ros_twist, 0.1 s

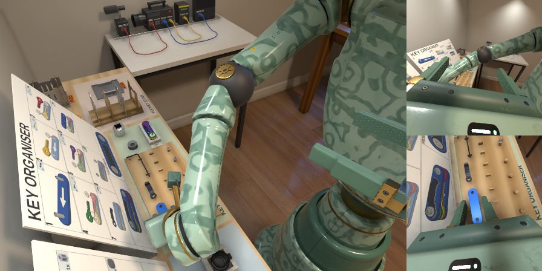R 526 -180 26, 0 -67 -74, -100 0 0, 34. L 341 18 354, 21 -97 -7, -97 -21 -12, 110. Base. Camera 613 134 577, -37 -63 -69, -87 50 1

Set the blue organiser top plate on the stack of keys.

right_twist: {linear: {x: -0.006, y: 0.007, z: 0.002}, angular: {x: 0.00, y: 0.00, z: 0.00}}
right_gripper: {position: 0.015}
left_twist: {linear: {x: 0.000, y: 0.000, z: 0.000}, angular: {x: 0.00, y: 0.00, z: 0.00}}
left_gripper: {position: 0.110}
cmd_vel: {linear: {x: 0.000, y: 0.000}, angular: {z: 0.00}}
